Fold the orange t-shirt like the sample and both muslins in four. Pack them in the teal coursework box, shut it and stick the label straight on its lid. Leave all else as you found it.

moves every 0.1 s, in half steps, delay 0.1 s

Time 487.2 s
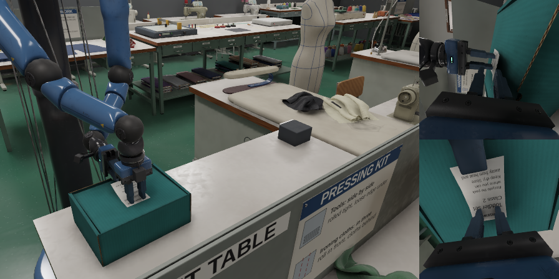C528 R451653440500600500578500563027e383570475 L437646457562515423490599512024e413596569

L486500518
L488498516
L491498511
L495500507
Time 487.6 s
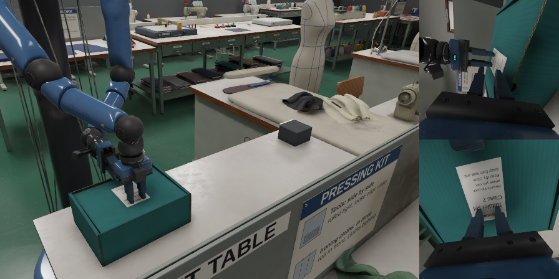C528 R451653440500600500578500563027e383570475 L434645461562515423491599512024e414596573

hold
hold
hold
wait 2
L503502496
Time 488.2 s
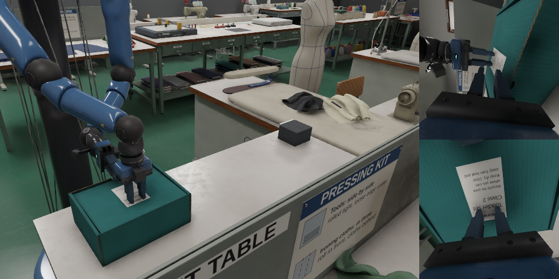C528 R451653440500600500578500563027e383570475 L433645462562515423491599512024e414596574

hold
hold
hold
R500500500 L523494523498498498506
R498490502 L546486547496496497511
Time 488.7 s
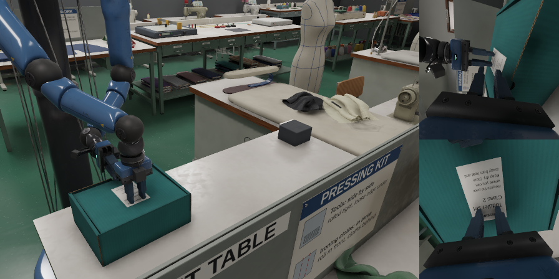C528 R451653440500600500578500563027e383570475 L433645461562515423491599512024e414596573

R491484511500500500500 L562482557493498495500
R483482524 L567482556493498495515
R474492533 L570484558495498495500
R472502534 L570484558495498495505
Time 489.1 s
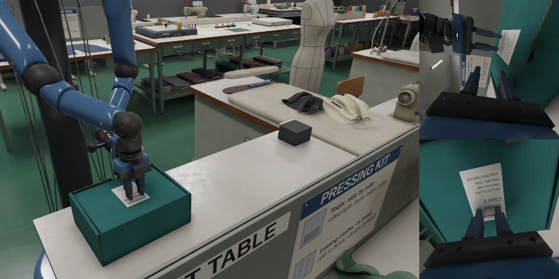C528 R449650442500600500578500563027e379575478 L446642472564511424493599508039e414595585

R479512523 L569484556494498497500
R489516511 L569486554494498497505
R499518504 L569488550496498497500
R500516500 L566488548498498496506
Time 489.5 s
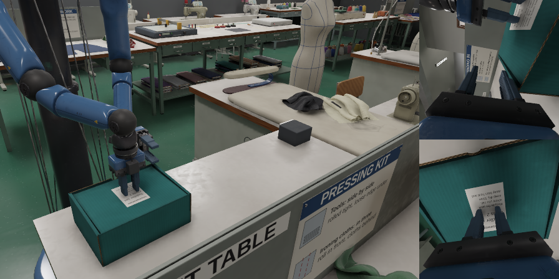C528 R444652448500600500578500563027e373580482 L461639485565506424496600504049e406592594

R500510500 L560488545498496496500
L556490541498496496500
L555490537498498496505
L555490537498498498500
